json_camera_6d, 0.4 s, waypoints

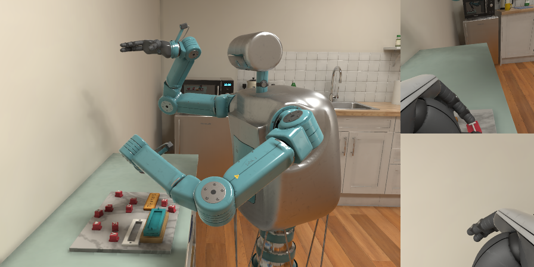R -219 -296 1124, -46 31 -83, -89 -16 43, 96, tips 15 -12 123, 21 106 124, 4 106 125. L -107 167 1074, 50 78 37, 34 22 -91, 4, tips 16 -33 124, 16 -61 125, 6 -44 68. Base. Camera 490, 1 -97 -23
{"right": {"position": [-0.219, -0.296, 1.124], "rotation": [0.002, -0.937, -0.350, -0.886, -0.164, 0.435], "gripper": 0.096, "thumb": [0.015, -0.012, 0.123], "index": [0.021, 0.106, 0.124], "middle": [0.004, 0.106, 0.125]}, "left": {"position": [-0.107, 0.167, 1.074], "rotation": [0.795, -0.585, 0.161, 0.344, 0.217, -0.914], "gripper": 0.004, "thumb": [0.016, -0.033, 0.124], "index": [0.016, -0.061, 0.125], "middle": [0.006, -0.044, 0.068]}, "base": [0.000, 0.000, 0.000]}

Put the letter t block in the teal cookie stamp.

{"right": {"position": [-0.219, -0.296, 1.124], "rotation": [0.002, -0.937, -0.350, -0.885, -0.164, 0.436], "gripper": 0.096, "thumb": [0.015, -0.012, 0.123], "index": [0.021, 0.106, 0.124], "middle": [0.004, 0.106, 0.125]}, "left": {"position": [-0.115, 0.177, 1.029], "rotation": [0.565, -0.665, 0.488, 0.746, 0.160, -0.646], "gripper": 0.000, "thumb": [0.016, -0.043, 0.121], "index": [0.018, -0.051, 0.122], "middle": [0.006, -0.044, 0.064]}, "base": [0.000, 0.000, 0.000]}
